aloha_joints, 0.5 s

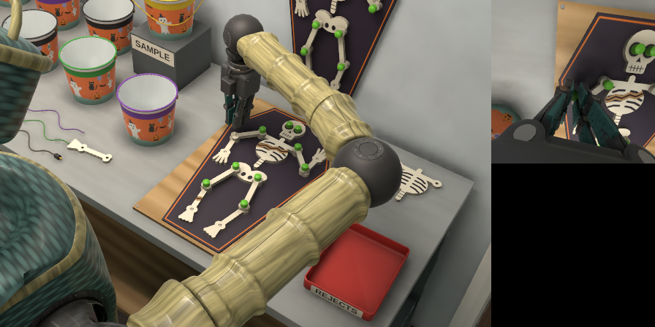R joints 95 6 85 80 96 87 -106, 755 212 56, -2 0 -100, 0 -100 0, 10. Torso joints 509. Camera -102 -589 1057, 53 47 -70, 70 -71 5
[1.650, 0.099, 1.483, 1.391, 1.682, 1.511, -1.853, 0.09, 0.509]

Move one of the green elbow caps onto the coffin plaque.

[1.616, -0.026, 1.460, 1.141, 1.661, 1.492, -1.975, 0.00, 0.509]
